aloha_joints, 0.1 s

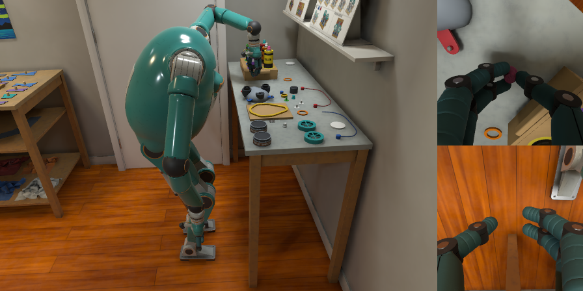R joints 8 35 -61 64 4 -28 -25, 42 -310 314, -1 -1 -100, -1 100 -1, 30, tips 0 -24 145, 12 23 147, -12 23 147. L joints 75 103 -53 131 98 -79 -11, 371 337 895, 1 0 -100, -49 87 -1, 4, tips 0 14 146, 12 -8 147, -12 -6 146. Torso joints 412. Base. Camera 140 -1322 1435, 1 86 -51, 100 -4 -4
[1.303, 1.802, -0.921, 2.287, 1.709, -1.375, -0.184, 0.03, 0.000, 0.014, 0.146, 0.012, -0.008, 0.147, -0.012, -0.006, 0.146, 0.134, 0.616, -1.069, 1.123, 0.072, -0.484, -0.437, 0.23, 0.000, -0.024, 0.145, 0.012, 0.023, 0.147, -0.012, 0.023, 0.147, 0.412, 0.000, 0.000, 0.000]

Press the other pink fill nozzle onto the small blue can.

[1.330, 1.920, -0.876, 2.224, 1.841, -1.417, -0.336, 0.00, 0.000, 0.011, 0.144, 0.012, -0.006, 0.145, -0.012, -0.003, 0.145, 0.134, 0.616, -1.070, 1.123, 0.074, -0.484, -0.438, 0.23, 0.000, -0.024, 0.146, 0.012, 0.023, 0.147, -0.012, 0.023, 0.147, 0.412, 0.000, 0.000, 0.000]
